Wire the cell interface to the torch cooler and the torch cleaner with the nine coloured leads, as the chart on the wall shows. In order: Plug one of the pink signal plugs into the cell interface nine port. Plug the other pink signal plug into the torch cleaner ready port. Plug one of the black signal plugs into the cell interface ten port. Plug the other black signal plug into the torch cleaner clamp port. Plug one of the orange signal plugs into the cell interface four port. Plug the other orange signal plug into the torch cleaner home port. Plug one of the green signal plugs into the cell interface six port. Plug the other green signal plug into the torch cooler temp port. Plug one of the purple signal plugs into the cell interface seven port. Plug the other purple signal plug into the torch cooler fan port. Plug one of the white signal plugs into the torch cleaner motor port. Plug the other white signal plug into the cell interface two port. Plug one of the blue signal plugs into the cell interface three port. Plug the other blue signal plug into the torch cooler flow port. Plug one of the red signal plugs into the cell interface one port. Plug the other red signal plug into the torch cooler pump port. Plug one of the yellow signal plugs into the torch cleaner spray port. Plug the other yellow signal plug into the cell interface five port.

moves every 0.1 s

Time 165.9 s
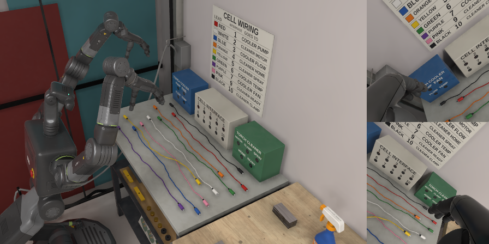C536 R464694545500600500587500550096t515488623i521606624m504606625r487607622l472604602e427710493 L445698657500600500413500450096t515512623i521394624m504394625r487393622l472396602e371707647

R498499500 L498499500
B502496500
B506486499
B512473499
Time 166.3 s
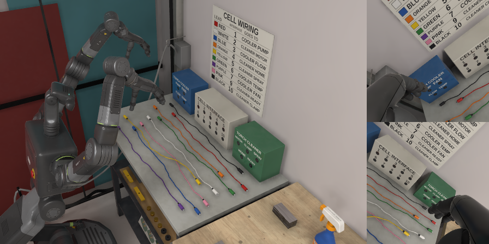C536 R465693544500600500587500550096t515488623i521606624m504606625r487607622l472604602e429710492 L446698655500600500413500450096t515512623i521394624m504394625r487393622l472396602e373707645

B518460498
B523451498
R504501497 B525445498
B525445498
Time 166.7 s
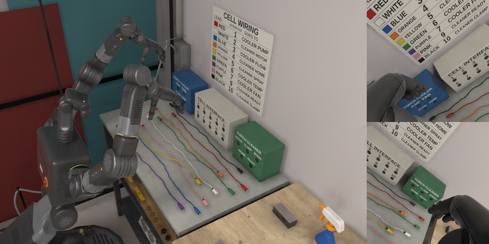C536 R486694529500600500587500549096t515488623i521606624m504606625r487607622l472604602e446710479 L468698640500600500413500451096t515512623i521394624m504394625r487393622l472396602e391707632

B524446498
B521454498
B517464498
L495499503 B511476499
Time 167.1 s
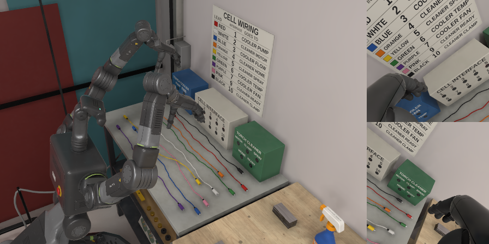C536 R502694516499600501587500549096t515488623i521606624m504606625r487607622l472604602e463710466 L484698627499600500413500451096t515512623i521394624m504394625r487393622l472396602e408707620

hold
hold
hold
hold
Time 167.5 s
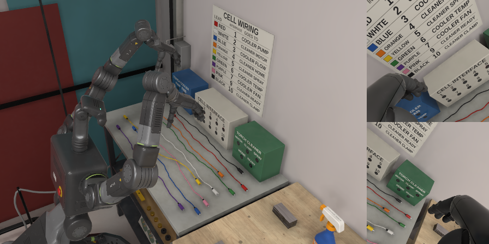C536 R500693517500600500587500549096t515488623i521606624m504606625r487607622l472604602e465710465 L483697629500600500413500451096t515512623i521394624m504394625r487393622l472396602e410707619

hold
hold
hold
hold
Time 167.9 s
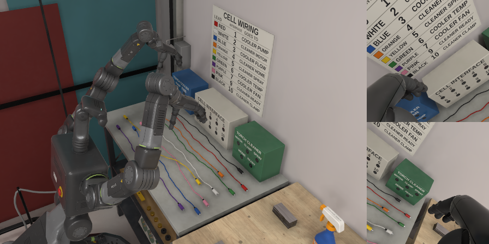C536 R503694516500600500587500549096t515488623i521606624m504606625r487607622l472604602e465710464 L485698627500600500413500451096t515512623i521394624m504394625r487393622l472396602e411707618

hold
R498499501 L498499500m500501500
Li498500500m500515500r500508501l500501501
L500500499i496500500m500547485r500538496l502520507
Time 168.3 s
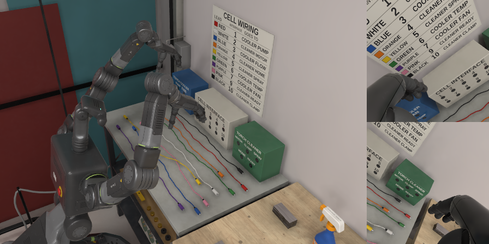C536 R502694516500600500587500549096t515488623i521606624m504606625r487607622l472604602e465710464 L485698627500600500413500451096t515512623i520394624m504403625r487398622l472397603e411707618

Li495500500m501555465r502563471l505552498
Lm502542453r502554450l507563471
R497498501 Li498500500m502518464r502527451l505542452
Lr501505472
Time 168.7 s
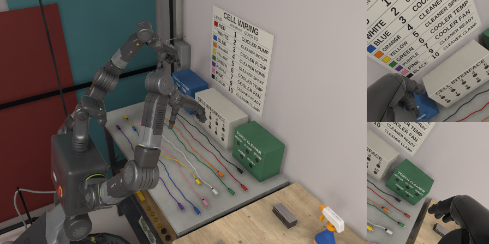C536 R502694516500600500587500549096t515488623i521606624m504606625r487607622l472604602e465710464 L485698627500600500413500451071t515512623i516396624m506455578r489460572l479462570e411707618

Lm501502494l500500482
hold
Rm500499500 Lm500500499r500500499l501500498
Ri498500500m500485500r500492501l500499501 Lr500500499
Ri496500500m500453485r500462496l502480507
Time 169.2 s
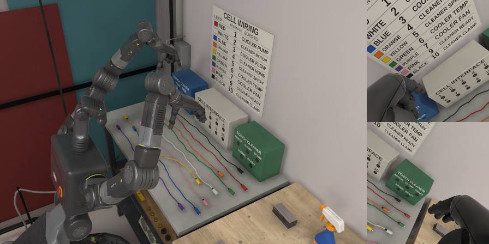C536 R502694516500600500587500549096t515488623i521606624m504603625r487605622l472604602e465710464 L485698627500600500413500451072t515512623i516395624m506456574r490460567l479461560e411707618

Ri495500500m501445465r502437471l505448498
Rm502457453r502446450l507437471
Ri498500500m502482464r502473451l505458452
Rr501495472
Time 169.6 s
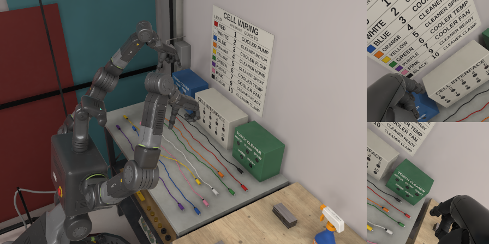C536 R502694516500600500587500549072t515488623i516604624m506545580r489540576l479538579e465710464 L485698627500600500413500451072t515512623i516395624m506456574r490460566l479461560e411707618

Rm501499494l500500482
hold
R497496500r500500499l501500498 L497496500e499497498
R496489499e498491499 L495489499e497490495
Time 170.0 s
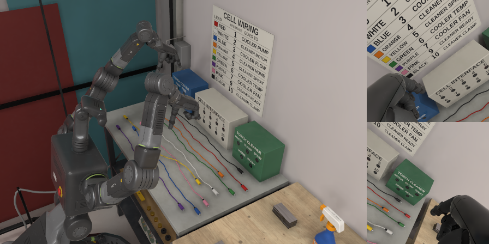C536 R502694516500600500587500549072t515488623i516605624m506544574r490540567l478538561e465710464 L485698627500600500413500451072t515512623i516395624m506456574r490460566l479461560e411707618

R495483499e497486499 L495482499e496483491
R497484500e499486499 L497484500e498483491
R500492501e502493500 L501494502e501491493
R503499502
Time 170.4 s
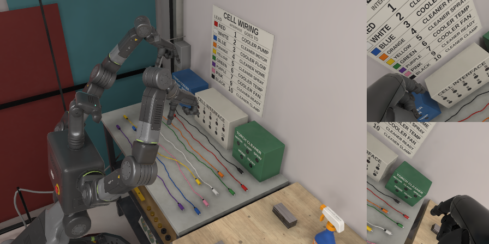C536 R501689515500600500587500549072t515488623i516605624m507544574r490540567l479539560e464705464 L484692627500600500413500451072t515512623i516395624m506456574r490460566l479461560e410701615

hold
hold
hold
R496498500
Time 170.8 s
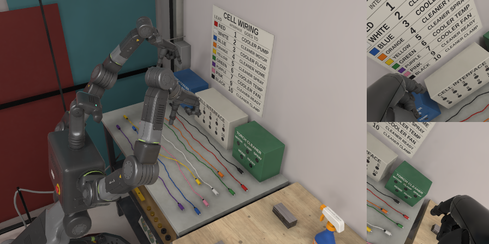C536 R502689516500600500587500549072t515488623i516605624m507544574r490540567l479539560e465705464 L485694627500600500413500451072t515512623i516395624m506456574r490460566l479461560e410702615

hold
L500500500
L504500499499501498500
L507501496497503496500
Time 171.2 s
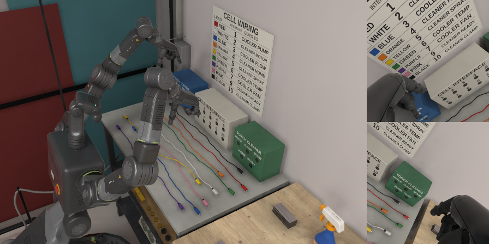C536 R502689516500600500587500549072t515488623i516605624m507544574r490540567l479539560e465705464 L485693627500600500413500451072t515512623i516395624m506456574r490460566l479461560e410702614

L510500493495504495500
L512500491494505493500
L516500487492506492500
L518501484490507490500e497504516
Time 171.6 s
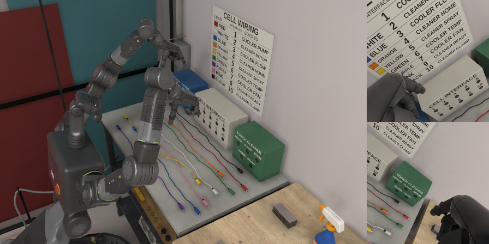C536 R502689516500600500587500549072t515488623i516605624m507544574r490540567l479539560e465705464 L491694623508599492410504457072t515512623i516395624m506456574r490460566l479461560e411703617

L520501480487508489500e497505516
L519500476484509488500e496506519
L518498472481510488500e498509519
L516496468478510488500e497510521
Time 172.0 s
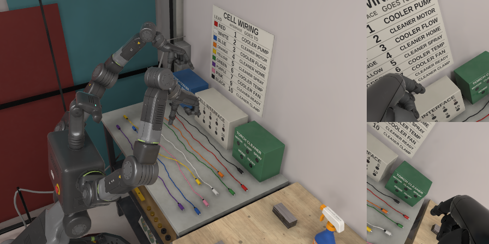C536 R502689516500600500587500549072t515488623i516605624m507544574r490540567l479539560e465705464 L499694613519594472406509466072t515512623i516395624m506456574r490460566l479461560e410706624

L514494465474510488500e496511523
L510492463470509489500e496513524
L505489463465509491500e495515525
L500485465461509493500e494516526
